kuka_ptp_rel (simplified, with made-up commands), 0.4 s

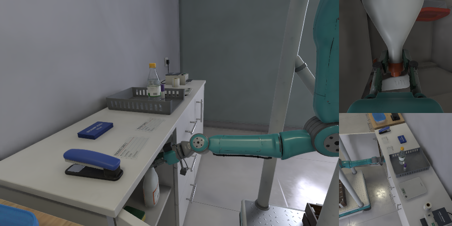R joints 1 -15 97 38 -21 -41, 823 37 201, 90 19 -40, -21 98 0, 32. Camera 529 603 651, 30 -89 -35, -95 -31 -4

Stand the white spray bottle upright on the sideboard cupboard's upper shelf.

GRIP(41.7)
